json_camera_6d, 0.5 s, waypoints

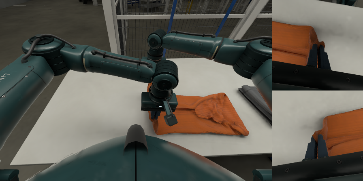R 81 -62 568, -1 66 75, 100 4 -2, 4. L 73 102 421, 0 67 75, -100 -4 3, 4. Base. Head 0 48. Camera 1340, 0 -67 -74
{"right": {"position": [0.081, -0.062, 0.568], "rotation": [0.040, -0.749, 0.661, 0.999, 0.035, -0.021], "gripper": 0.004}, "left": {"position": [0.073, 0.102, 0.421], "rotation": [-0.049, 0.745, -0.665, -0.999, -0.037, 0.031], "gripper": 0.004}, "base": [0.000, 0.000, 0.000], "head": [-0.002, 0.839]}

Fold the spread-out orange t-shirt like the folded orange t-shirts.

{"right": {"position": [0.081, -0.062, 0.568], "rotation": [0.041, -0.749, 0.661, 0.999, 0.036, -0.021], "gripper": 0.003}, "left": {"position": [0.073, 0.102, 0.421], "rotation": [-0.048, 0.744, -0.666, -0.999, -0.038, 0.030], "gripper": 0.006}, "base": [0.000, -0.008, 0.000], "head": [-0.003, 0.839]}
